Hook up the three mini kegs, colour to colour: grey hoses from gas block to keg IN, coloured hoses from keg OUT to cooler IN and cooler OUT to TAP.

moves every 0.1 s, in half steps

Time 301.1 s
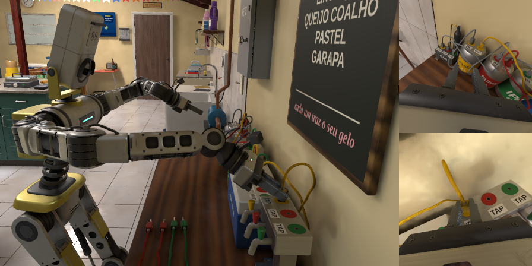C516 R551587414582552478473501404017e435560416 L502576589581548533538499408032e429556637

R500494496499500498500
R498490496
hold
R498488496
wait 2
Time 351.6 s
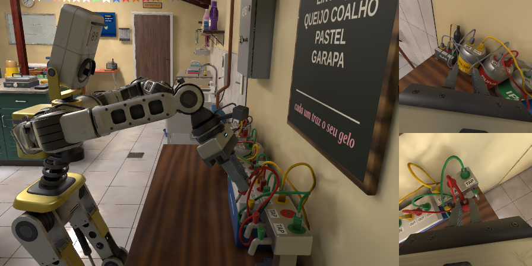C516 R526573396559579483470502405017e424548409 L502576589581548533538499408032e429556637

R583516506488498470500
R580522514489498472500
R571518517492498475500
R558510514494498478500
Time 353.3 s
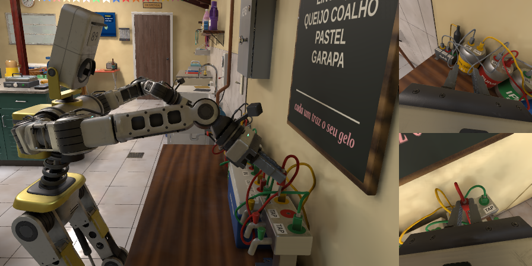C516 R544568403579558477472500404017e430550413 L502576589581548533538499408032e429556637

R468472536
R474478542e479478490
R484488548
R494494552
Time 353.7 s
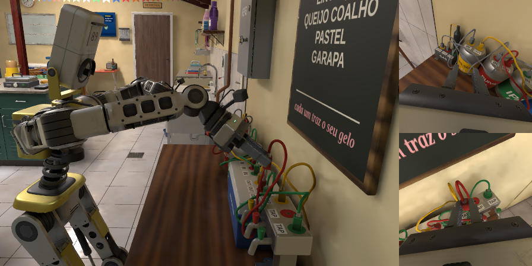C516 R538563412579557477472500404017e425546411 L502576589581548533538499408032e429556637

R501500542
R503502528
hold
R501500502
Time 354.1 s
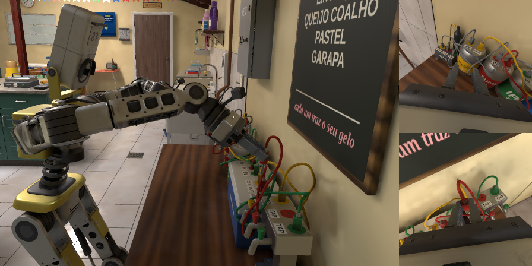C516 R538564418578558477472500404017e427545412 L502576589581548533538499408032e429556637

hold
hold
hold
R494498492
R486496480
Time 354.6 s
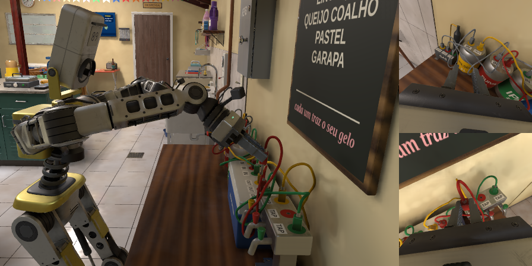C516 R537563417578558477472500404017e426545411 L502576589581548533538499408032e429556637

R473494464500504500500
R465492451500506500500
R462494441500506500500
R464494435500506500500
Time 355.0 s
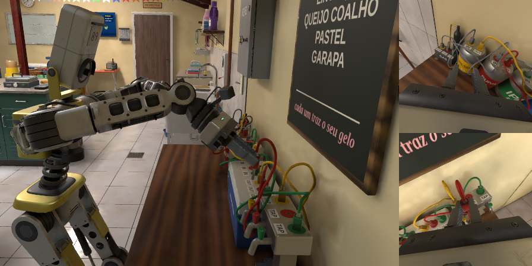C516 R530562405577558474468500405017e419546406 L502576589581548533538499408032e429556637

R467496434500506500500
R474498433500506500500
R482500431499506498500
R492502430499506498500
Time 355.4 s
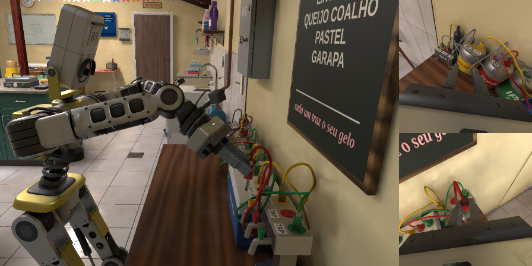C516 R525562390577557470464500407017e413548401 L502576589581548533538499408032e429556637

R514504442500506500500
R533504459500506500500
R536504478500506500500
R528502489499504498500
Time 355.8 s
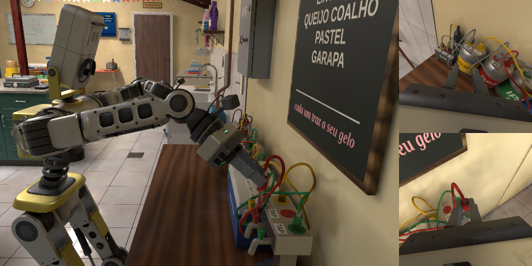C516 R531563382575557468460500408017e419548404 L502576589581548533538499408032e429556637

R513502496
hold
hold
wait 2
R497508499
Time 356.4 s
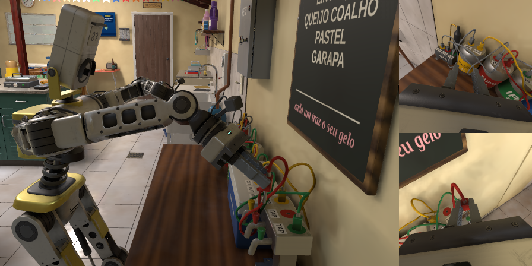C516 R532563382575557467460500408017e420549405 L502576589581548533538499408032e429556637

R491520500
R486538503
R484546508501500502500e479508484
R493536526501498502500
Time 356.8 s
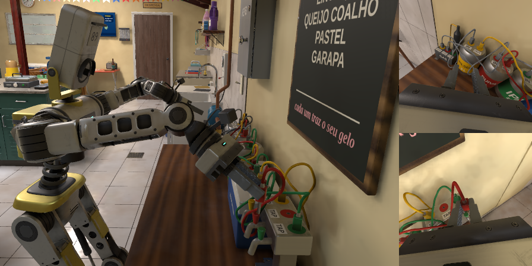C516 R529570383575557467460500408017e417551402 L502576589581548533538499408032e429556637

R505520547500494500500
R512510556498494501500
R516504559501494502500
R526504552501492502500
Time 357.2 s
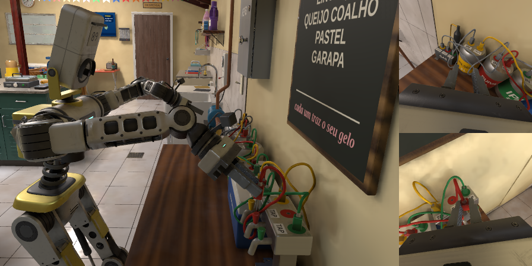C516 R531573394576558470464500407017e418550403 L502576589581548533538499408032e429556637

R537506540500492500500
R546510522500492500500
R551512508500494500500
R553512503499494498500
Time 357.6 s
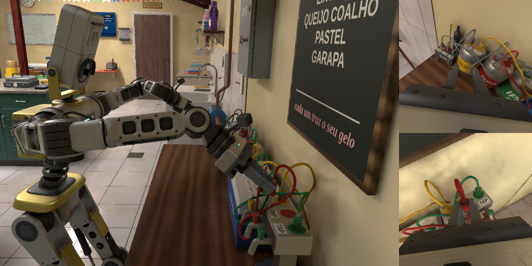C516 R541575400577558475469500405017e427551410 L502576589581548533538499408032e429556637

R550508502499494498500
R538504501500496500500
R527502500500496500500
R513500500
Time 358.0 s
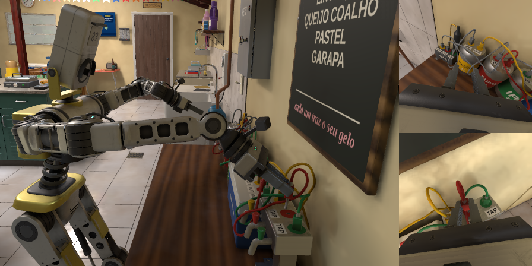C516 R550576400578558478473500404017e435554418 L502576589581548533538499408032e429556637

R504500500
hold
hold
hold
R494490501500502500500
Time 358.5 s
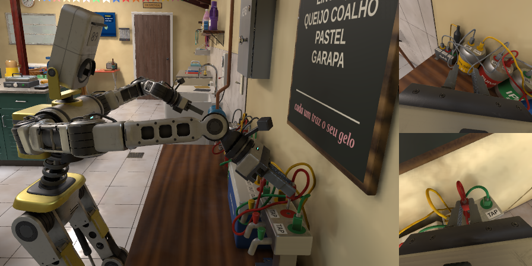C516 R550576400578558478473500404017e436554418 L502576589581548533538499408032e429556637

R486478503
R472464503500504500500
R461454502500506500500
R452452493502506499500
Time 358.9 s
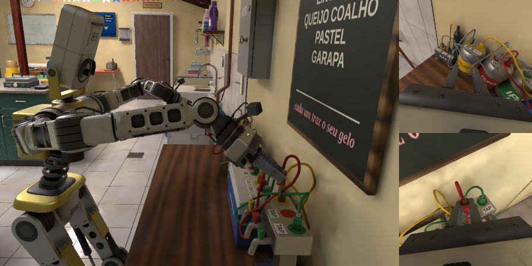C516 R543567401578557475469500405017e430549414 L502576589581548533538499408032e429556637

R446456482502506499500
R440470465500508500500
R440484451500508500500
R453496436500506500500
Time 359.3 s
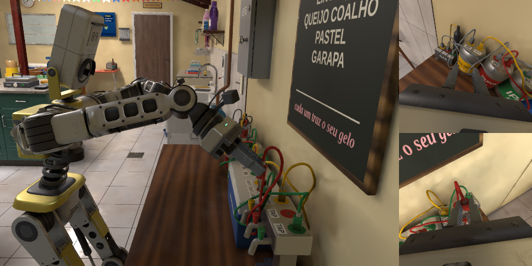C516 R530562392577557471464500407017e419547405 L502576589581548533538499408032e429556637

R470504430500506500500
R493516432500508500500
R513526440500508500500
R532532462500508500500
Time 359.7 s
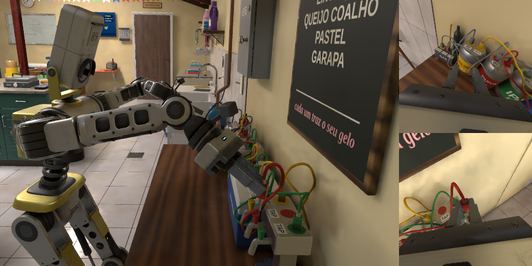C516 R530566377575558467459500409017e418550403 L502576589581548533538499408032e429556637

R543534483500506500500
R538528497497504499500
R524520499499504498500
R511510499
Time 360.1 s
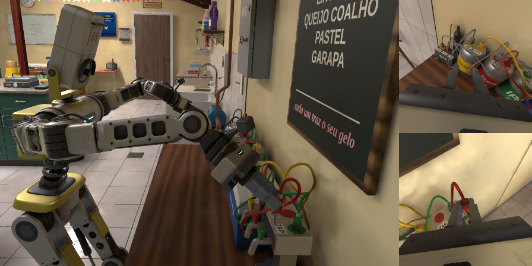C516 R537572376574557464456500410017e426552409 L502576589581548533538499408032e429556637

R504502500500500500500
hold
R500500500
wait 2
R495492507
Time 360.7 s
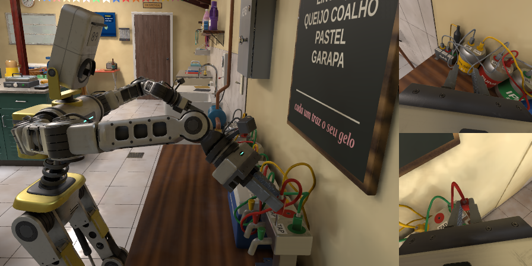C516 R537572376574557464456500410017e427552409 L502576589581548533538499408032e429556637

R487484515
R477472529e472476485
R472464543500498500500
R476462556
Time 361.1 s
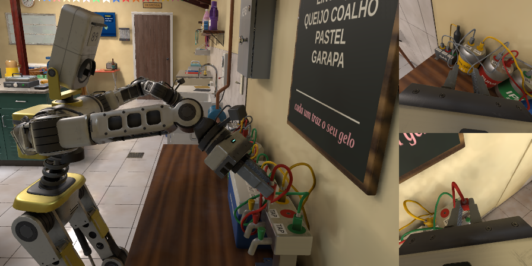C516 R533566383574557465457500410017e421548406 L502576589581548533538499408032e429556637

R485470565501498502500
R500482573
R512494579500498500500
R518504578
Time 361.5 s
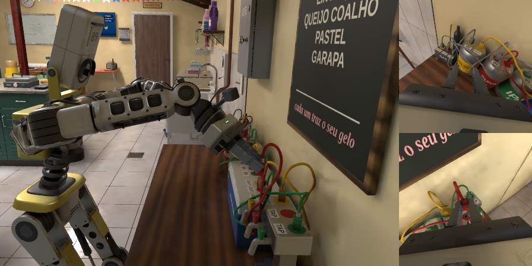C516 R532561399574557466458500409017e421545408 L502576589581548533538499408032e429556637

R521514570500498500500
R520534546
R516548519500498500500
R511544504
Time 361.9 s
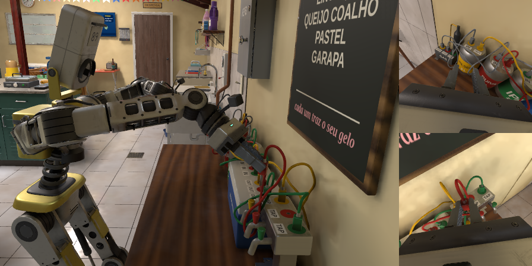C516 R536568409575557466459500409017e426546411 L502576589581548533538499408032e429556637

R506530499500498500500
R502514499
hold
hold
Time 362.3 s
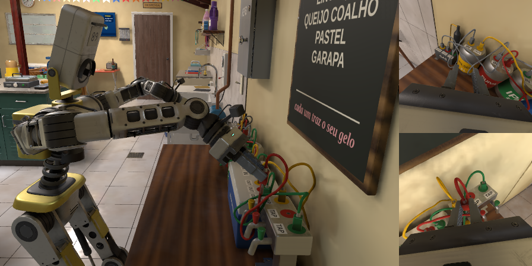C516 R537572409575557467460500408017e426547410 L502576589581548533538499408032e429556637

R500500500
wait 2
R496494493
R492486484
R484480468
R477480453502502499500
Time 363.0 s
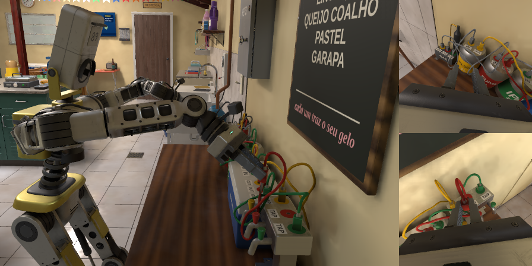C516 R535570405575557467460500409017e424547409 L502576589581548533538499408032e429556637

R474488444
R474498437500504500500
R475502436
R479506439
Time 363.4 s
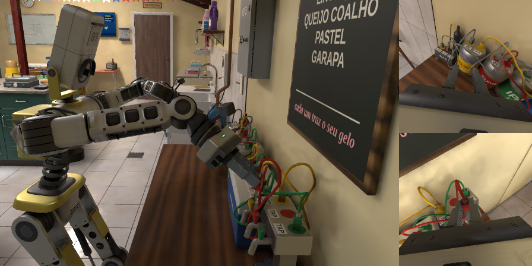C516 R529568392574558466458501409017e418549404 L502576589581548533538499408032e429556637

R489518454500502500500
R498532474
R504532489
R505524497
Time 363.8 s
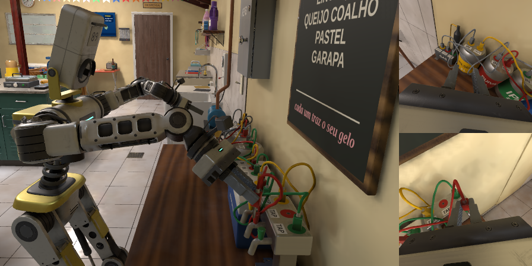C516 R528574385574558465457501410017e416551402 L502576589581548533538499408032e429556637

R505512502
hold
hold
hold
hold
